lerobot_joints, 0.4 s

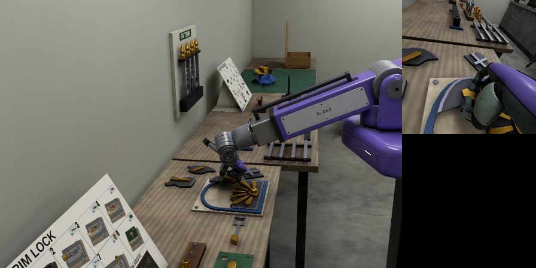R joints 14 68 49 -39 -77 145, 509 -248 37, 29 -23 -93, -75 -65 -7, 0, tips 18 35 104, 20 61 105, 7 32 70, -8 29 64, -17 31 56. Torso joints 686. Base. Camera 733 1225 716, -9 -94 -32, -99 11 -4
{"j1.pos": 13.9, "j2.pos": 67.8, "j3.pos": 49.3, "j4.pos": -39.3, "j5.pos": -77.0, "j6.pos": 145.4, "grip.pos": 0, "thumb_x.pos": 18.0, "thumb_y.pos": 34.5, "thumb_z.pos": 104.5, "index_x.pos": 19.5, "index_y.pos": 60.7, "index_z.pos": 104.6, "middle_x.pos": 6.9, "middle_y.pos": 32.5, "middle_z.pos": 69.7, "ring_x.pos": -8.1, "ring_y.pos": 28.6, "ring_z.pos": 64.1, "little_x.pos": -17.1, "little_y.pos": 30.7, "little_z.pos": 56.4, "t1.pos": 686.0, "forward.pos": 0.0, "left.pos": 0.0, "turn_left.pos": 0.0}

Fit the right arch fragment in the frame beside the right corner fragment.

{"j1.pos": 13.9, "j2.pos": 67.0, "j3.pos": 60.8, "j4.pos": -39.0, "j5.pos": -78.1, "j6.pos": 145.3, "grip.pos": 0, "thumb_x.pos": 19.6, "thumb_y.pos": 51.1, "thumb_z.pos": 92.6, "index_x.pos": 21.6, "index_y.pos": 45.0, "index_z.pos": 94.8, "middle_x.pos": 6.9, "middle_y.pos": 32.5, "middle_z.pos": 69.7, "ring_x.pos": -8.7, "ring_y.pos": 28.8, "ring_z.pos": 62.6, "little_x.pos": -16.7, "little_y.pos": 30.8, "little_z.pos": 57.6, "t1.pos": 686.2, "forward.pos": 0.0, "left.pos": 0.0, "turn_left.pos": 0.0}
